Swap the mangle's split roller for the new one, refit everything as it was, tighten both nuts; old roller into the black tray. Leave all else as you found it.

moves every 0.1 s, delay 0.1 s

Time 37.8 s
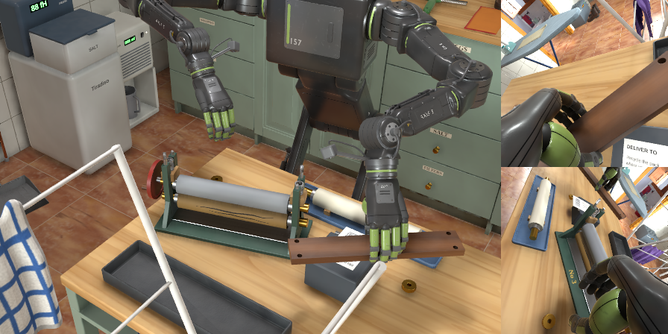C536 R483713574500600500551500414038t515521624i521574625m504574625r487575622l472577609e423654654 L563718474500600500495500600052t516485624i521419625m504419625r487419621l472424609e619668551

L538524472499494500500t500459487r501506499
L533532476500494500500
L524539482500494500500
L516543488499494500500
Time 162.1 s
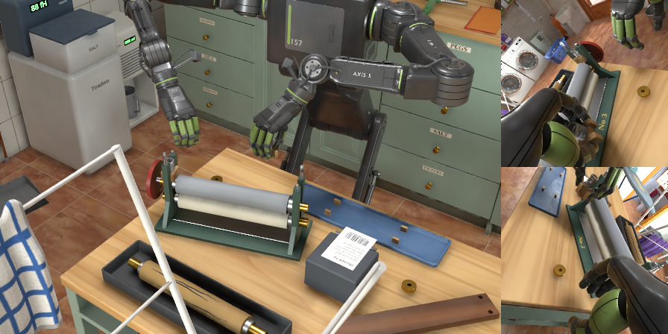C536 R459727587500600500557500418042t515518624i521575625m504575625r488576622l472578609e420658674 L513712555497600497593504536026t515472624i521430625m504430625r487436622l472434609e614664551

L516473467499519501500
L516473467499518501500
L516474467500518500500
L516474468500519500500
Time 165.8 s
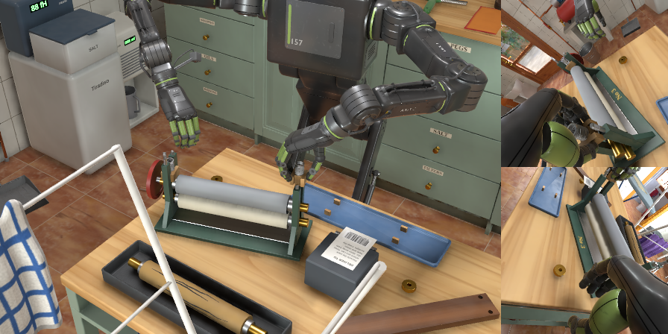C536 R459727587500600500557500418042t515518624i521575625m504575625r488576622l472578609e420658674 L528707522492599492594505466026t516472624i521430625m504430625r487436622l472434609e617670552

hold
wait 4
L500504501
L500511501
L501517501e500504500
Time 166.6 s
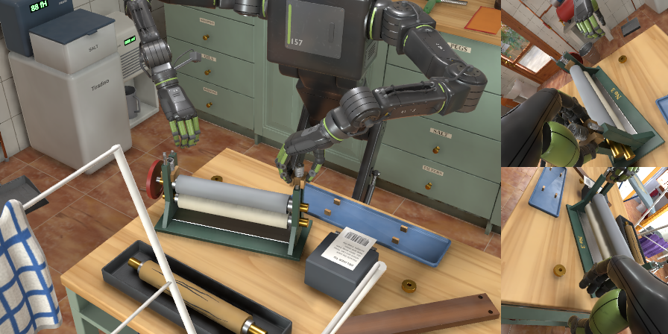C536 R459727587500600500557500418042t515518624i521575625m504575625r488576622l472578609e420658674 L528709522492599492594505466026t516472624i521430625m504430625r487436622l472434609e617671552

L501520501
L500518501
L500515501
L501512501499500500500
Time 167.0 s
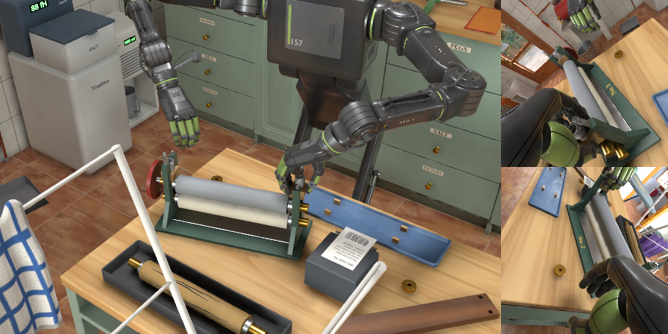C536 R459727587500600500557500418042t515518624i521575625m504575625r488576622l472578609e420658674 L528717521492599492594505466026t516472624i521431625m504431625r487436622l472434609e617674552

L501510502t501482494i499512497m500506498
L501505502t500494498i500504499m500502499
Lt500501500i500499500m500499500r500499500l500499500
Lt500503500i500497500m500497500r500496500l500496500
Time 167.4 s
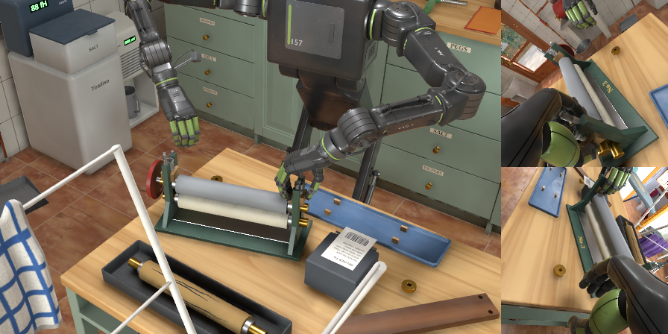C536 R459727587500600500557500418042t515518624i521575625m504575625r488576622l472578609e420658674 L528720522492599491594504466028t516473624i521430625m504430625r487436622l472434609e618676552

Lt500504500i500496500m500496500r500495500l500495500
hold
Lt500504500i500499500m500499500r500494500l500494500
Li500501500r500495500
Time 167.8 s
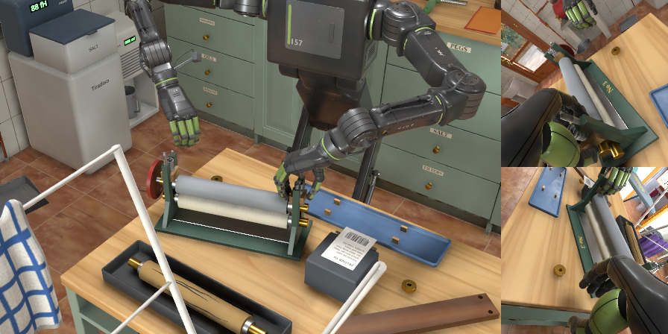C536 R459727587500600500557500418042t515518624i521575625m504575625r488576622l472578609e420658674 L528720522492599491594504466036t516477624i521426625m504426625r487430622l472428609e618676552

hold
L500498500t499501500
L500496500
L501492501
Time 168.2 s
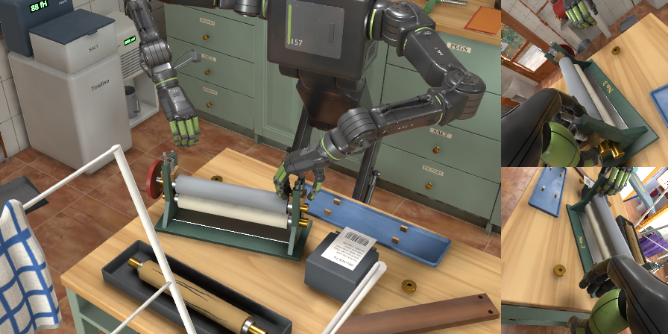C536 R459727587500600500557500418042t515518624i521575625m504575625r488576622l472578609e420658674 L527720522492599491594504466038t516479624i521427625m504427625r487426622l472425609e617676552

L501489501
L501485501
L501484501
L501488501
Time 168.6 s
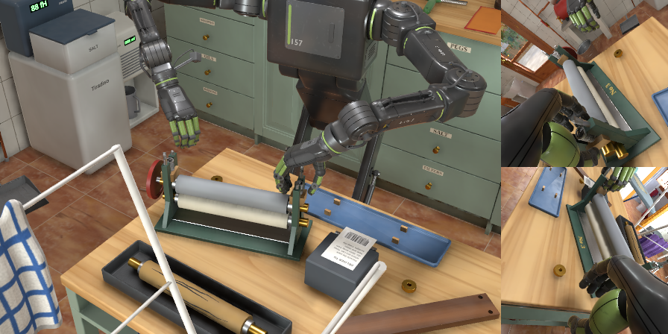C536 R459727587500600500557500418042t515518624i521575625m504575625r488576622l472578609e420658674 L528715522492599491594504466038t515479624i521427625m504427625r487426622l472425609e617674552

hold
hold
hold
R505496498500501500500 L500493501
R511493496500503500500 L500485501
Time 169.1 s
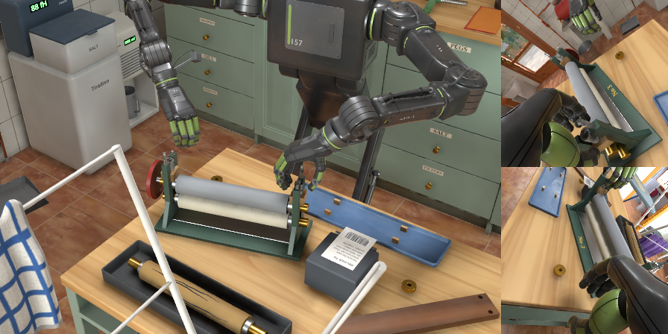C536 R459727587500600500556500417042t515518624i521575625m504575625r488576622l472578609e420658674 L528713522492599491594504466038t515479624i521427625m504427625r487426622l472425609e617673552

R517489492500508500500 L501474501
R522487490500514500500 L501467500500499500500e498483499
R524486489500517500500 L503468498501494500500
R524487489500518500500 L505473496501488500500t500507500i500493500m500493500r501493500l500493500
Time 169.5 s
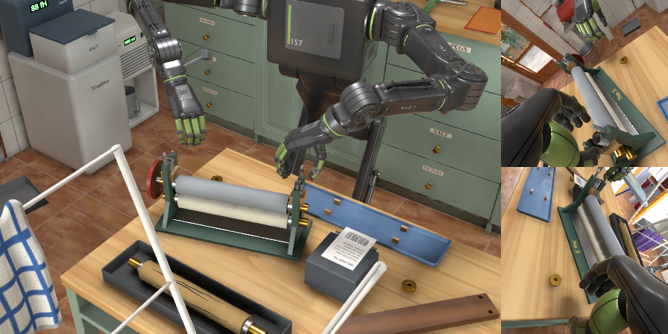C536 R466723584500600501546500411042t515518624i521575625m504575625r488576622l472578609e421655670 L528704522492599491594504466038t515479624i521427625m504427625r487426622l472425609e617668551

R523486488499518500500 L508484492500484500500t500517500i500483500m500483500r501484500l500483499
R523486488499518500500 L511495488500482499500r500484500
R523486488499518500500e509485472 L514505485501481499500t500510500
R523486489500516500500 L516512483501481500500i500497500
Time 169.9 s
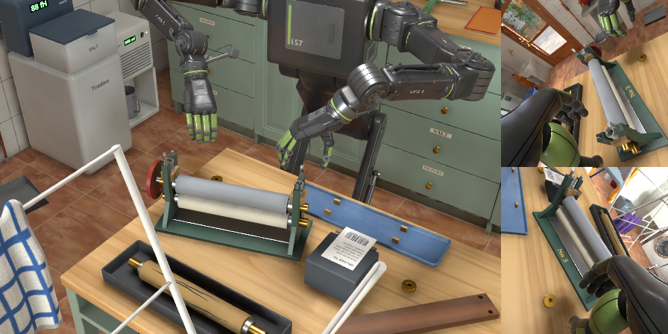C536 R477717578500600500519500402042t515518624i521575625m504575625r488576622l472578609e425648657 L531697517496599491600504491068t515494624i521411625m504411625r488411622l472408608e622664553

R519488491500511500500 L518515481501481500500
R514492494500505500500 L518515481500481500500
R507496498500502500500 L517515481500481500500
L517515482500481500500
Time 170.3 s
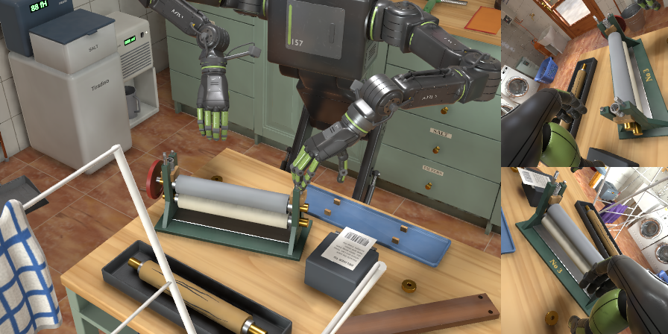C536 R484714575500600500506500400042t515518624i521575625m504575625r488576622l472578609e428645650 L538703510498600492599503516072t515496624i521410625m504410625r487409622l472408608e626666554

L517515482501481500500e508500504
L517515481501481500500
L517514481500481500500
R500499501 L517516481500481499500
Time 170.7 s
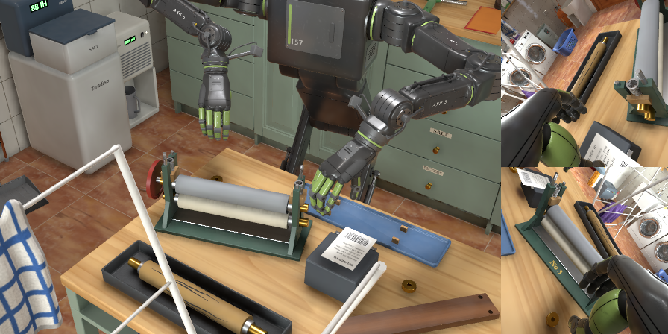C536 R484713575500600500505500400042t515518624i521575625m504575625r488576622l472578609e428644649 L545710501500600493590503544072t515497624i521410625m504410625r487409622l472408608e630666556

L517515481500482500500
L517514481501482500500
L518514481501481500500
L517515481500481500500
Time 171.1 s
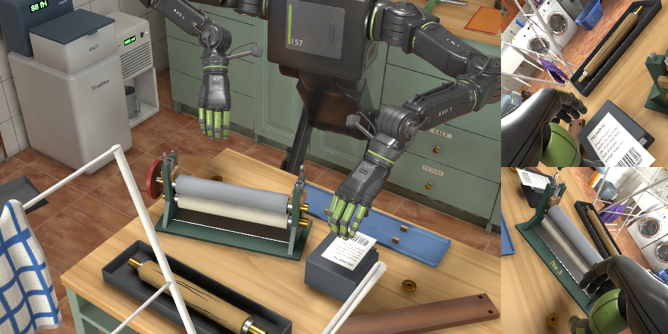C536 R484713574500600500505500400042t515518624i521575625m504575625r488576622l472578609e428644649 L553717492502600495574502567072t515497624i521410625m504410625r487409622l472408608e631668556

L517515482500481500500
L517514482500481500500
L517515481500481500500
L517515481500481501500e492503497
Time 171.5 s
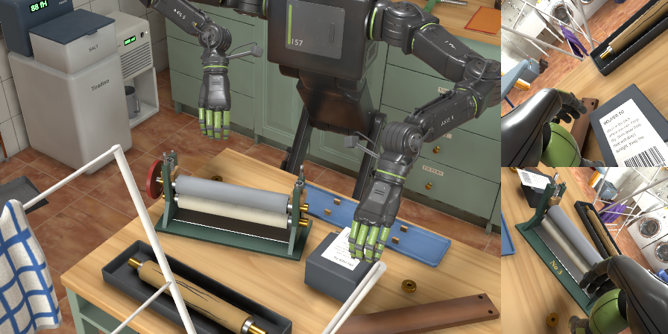C536 R484713574500600500505500400042t515518624i521575625m504575625r488576622l472578609e428644649 L561724484503600497552501585072t515497624i521410625m504410625r487409622l472408608e630670556

L517514481500481501500e490501496
L517513481500481500500e489504497
L517514482500481500500
L517514482500481501500
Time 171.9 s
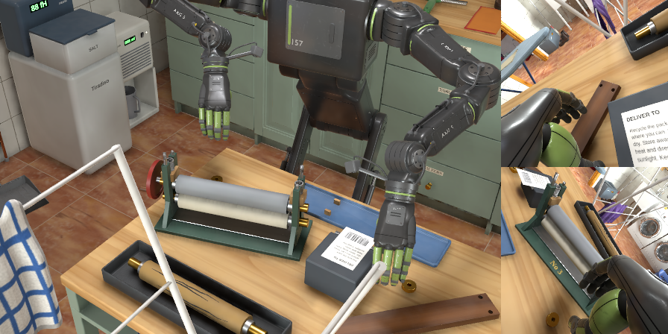C536 R484713574500600500505500400042t515518624i521575625m504575625r488576622l472578609e428644650 L568731475502600499525500597072t515497624i521410625m504410625r487409622l472408608e626672554

L517514481499481501500
L517514481499482500500
L517515482500482500500
L517514482500483501500
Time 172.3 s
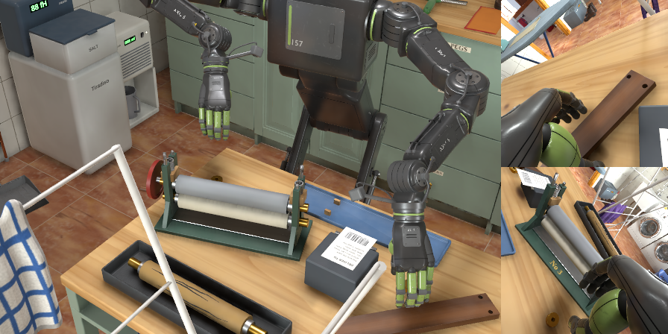C536 R484713574500600500505500400042t515518624i521575625m504575625r488576622l472578609e428644650 L576738466501600500497500600072t515497624i521410625m504410625r487409622l472408608e619676553

L514511486499489500500
L509507491499495500500
L505502496
hold
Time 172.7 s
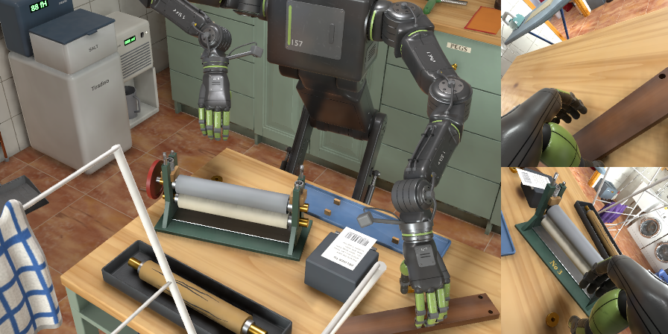C536 R484713574500600500505500400042t515518624i521575625m504575625r488576622l472578609e428644650 L582744459500600500480500598072t515497624i521410625m504410625r487409622l472408608e611680551

hold
L499499501
hold
hold
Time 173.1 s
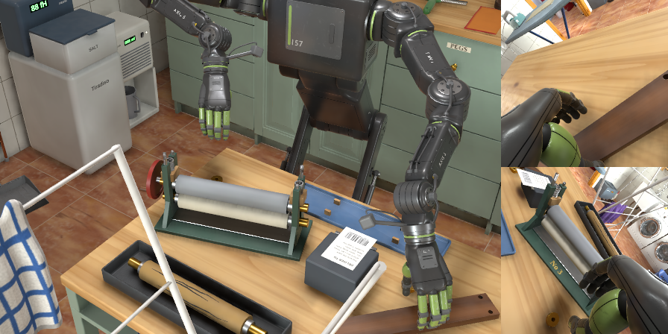C536 R484713575500600500505500400042t515518624i521575625m504575625r488576622l472578609e428644650 L582744459500600500480500598072t515497624i521410625m504410625r487409622l472408608e610680551

L500498502
hold
R499499502
hold
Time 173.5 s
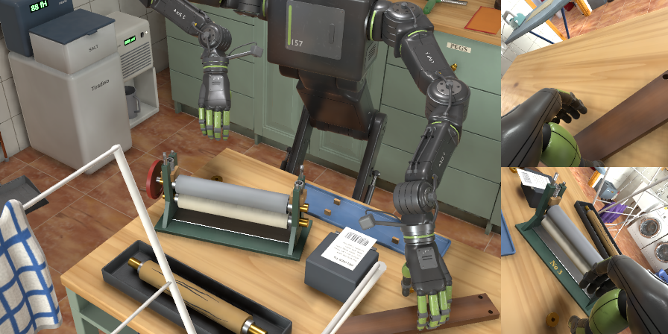C536 R484713574500600500505500400042t515518624i521575625m504575625r488576622l472578609e428644650 L582745459500600500480500598072t515497624i521410625m504410625r487409622l472408608e610680551

R499500502
hold
hold
hold
L500503502
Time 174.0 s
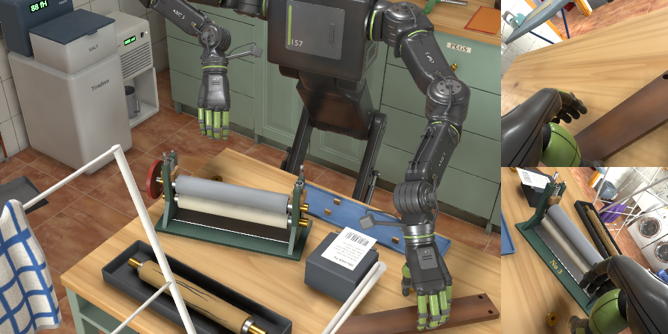C536 R484714575500600500505500400042t515518624i521575625m504575625r488576622l472578609e428645650 L582744459500600500480500598072t515497624i521410625m504410625r487409622l472408608e610680551

L500508502500499500500
L501514502
L501516501t500492500i500507500m500506500r500505500l500505501
L501515502t500486500i500513500m500512500r500511500l500511501
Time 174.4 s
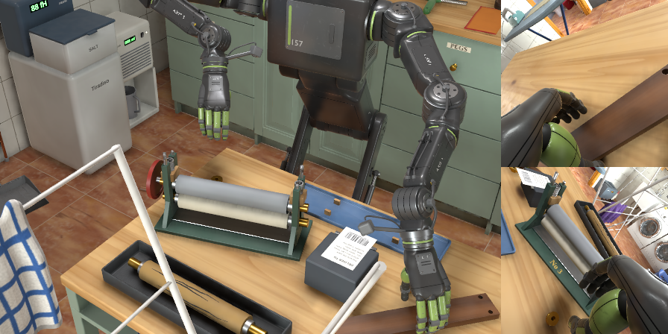C536 R484714575500600500505500400042t515518624i521575625m504575625r488576622l472578609e428645650 L582749459500600500479500598071t515496624i521410625m504410625r487409622l472408608e609682551

L500510502t500486500i500513500m500512500r500511500l500513501
L500504502500500500500t500490500i500511500m500511500r500512500l500511500
L500501502t501482498i499508499m500502499r500504500l500501500
R500499501 Lt503462491i499517497m500506498r501504499
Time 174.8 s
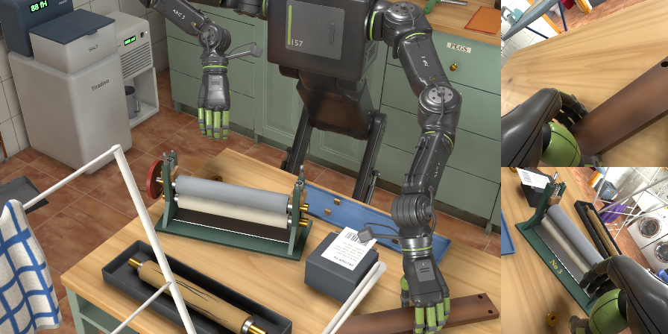C536 R484714575500600500505500400042t515518624i521575625m504575625r488576622l472578609e428645650 L582753459500600500479500598054t515489624i521421626m504420626r487421622l472423609e607684552

Lt505447481i499525494m500510497r501507498
Lr501507499
L501501501t506448480i499529493m500515497l500504500
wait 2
L501495501t505451482i500528494m501514497r500507499
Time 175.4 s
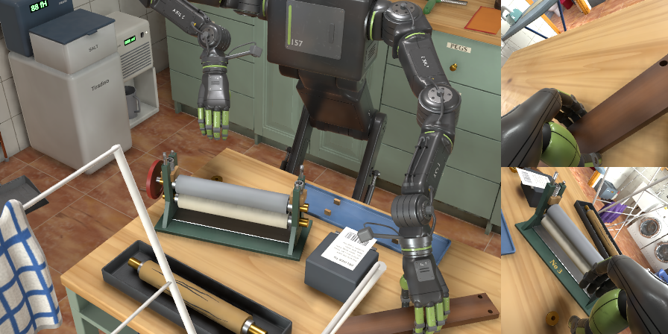C536 R483713575500600500505500400042t515518624i521575625m504575625r488576622l472578609e428645650 L582753459500600500479500598051t515486624i520420625m504420625r488420622l472423609e607684552

L501487501t504453483i500526494m501513497
L499473502500501501500t503455485i500526495r500506499e510483498
L497461505500502500500t502457486i500525495m500512498
L491451509500504500500t502458487i500524495
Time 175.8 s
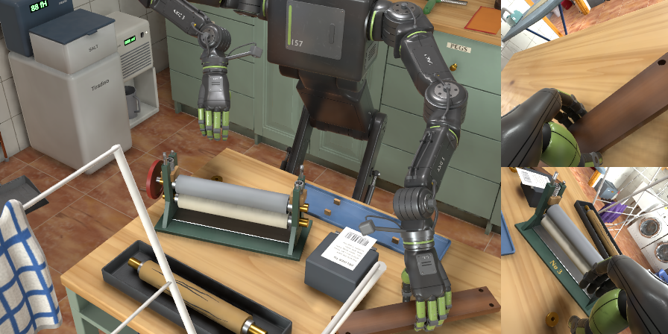C536 R484713574500600500505500400042t515518624i521575625m504575625r488576622l472578609e428644650 L582744460500600501481499598052t516486624i521419625m504419625r487420622l472424609e612678551

L483450515500506500500t502459487
L475453520500507500500
L469460525500506500500t501460488
L463468529500506500500
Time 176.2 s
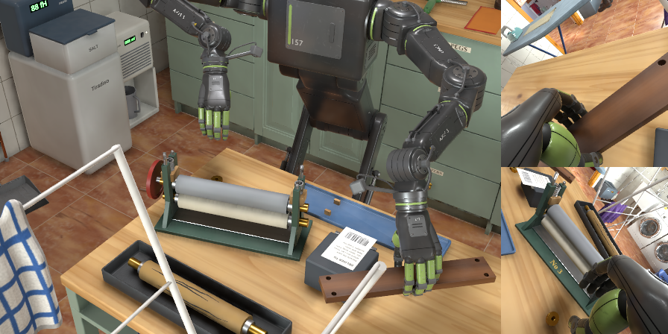C536 R484713575500600500505500400042t515518624i521575625m504575625r488576622l472578609e428644650 L574727466500600500489500599052t516486624i521419625m504419625r487420622l472424609e617671552

Re500501499 L460475533500506500500e497487499
L458479534500506500500e493487498
L458480534501506500500e488489497
L458480534501506500500e486491497
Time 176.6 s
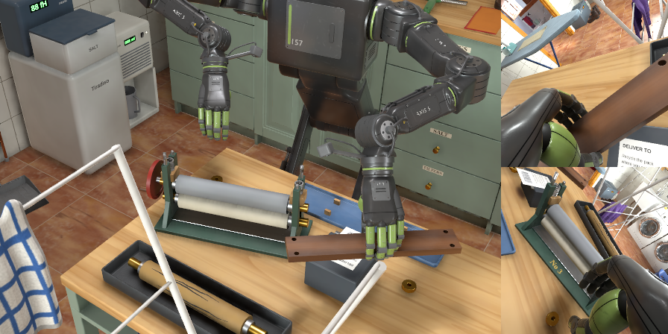C536 R484714575500600500505500400042t515518624i521575625m504575625r488576622l472578609e428645650 L555716481500600500498500600052t516486624i521419625m504419625r487420622l472424609e617665552

L457480534500506500500e483491497
L458480534500505500500
L459481534500505500500
L458480534500506500500
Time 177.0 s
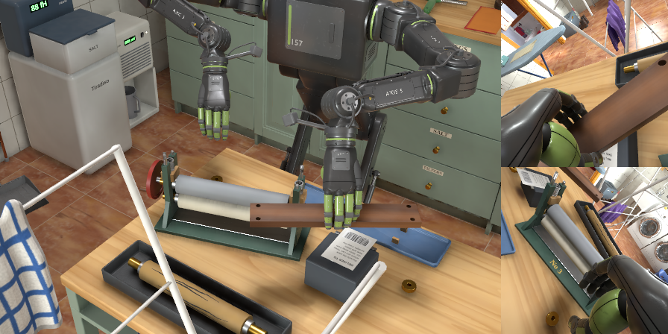C536 R484714575500600500505500400042t515518624i521575625m504575625r488576622l472578609e428645650 L539709493500600500505500600052t516486624i521419625m504419625r487420622l472424609e612662551

L459480534500506500500e472489498
L459480534501506500500e472486500
L459480533500506500500
L459481534500505500500t500460488i500523495r501505499
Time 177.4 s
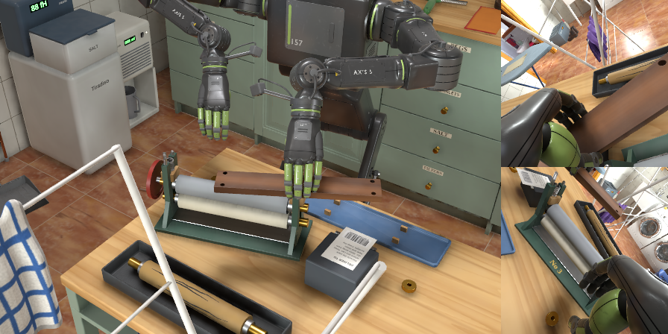C536 R483714575500600500505500400042t515518624i521575625m504575625r488576622l472578609e428645650 L519700509501600500515500599052t516486624i521419625m504419625r487420622l472424609e598656550

L459480534500505500500
L460480534500506500500
L460481533500506500500e464488508
L463484531500505500500e466488510
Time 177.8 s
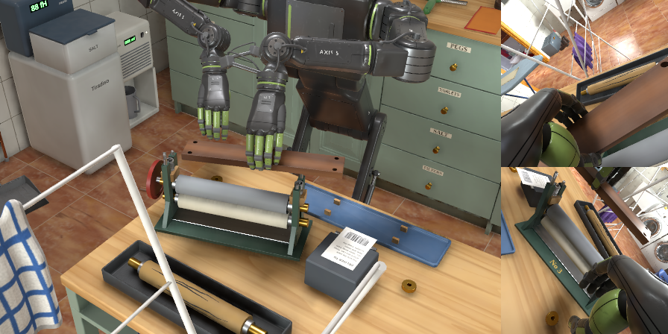C536 R483714575500600500505500400042t515518624i521575625m504575625r488576622l472578609e428645650 L503693522501600500523500597052t514486624i522420625m504419625r488419622l472424609e587653551

L468489528500505500500
L477502521500505500500
L486513513500504500500
L495518505
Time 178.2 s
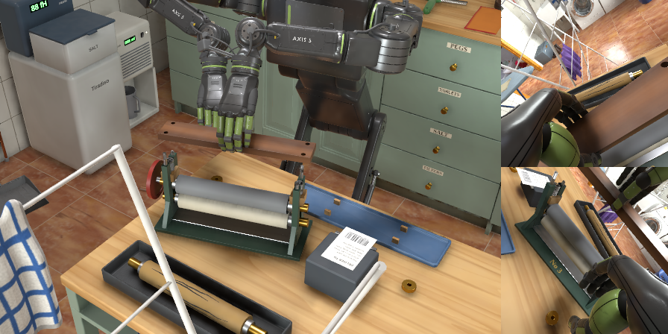C536 R483714575500600500505500400042t515518624i521575625m504575625r488576622l472578609e428645650 L490692532501600500529500596052t514486624i522420625m504419625r488419622l472424609e574650555

L499514502
L501507501
hold
hold
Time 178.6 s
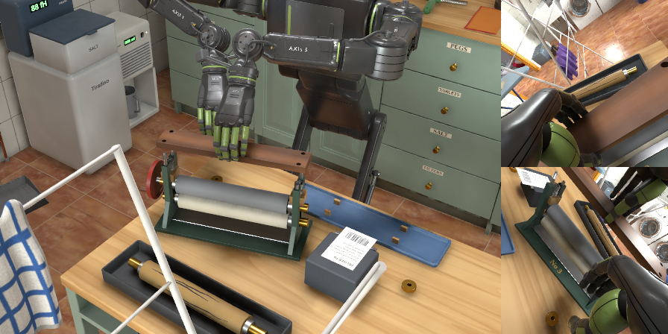C536 R483714575500600500505500400042t515518624i521575625m504575625r488576622l472578609e428645650 L488697533501600500530500595052t514486624i522420625m504419625r488419622l472424609e573654555

L501503501t502461489i499522496
L500507500500499500500
L500509500
L500508500500499500500
L501508501t503460488
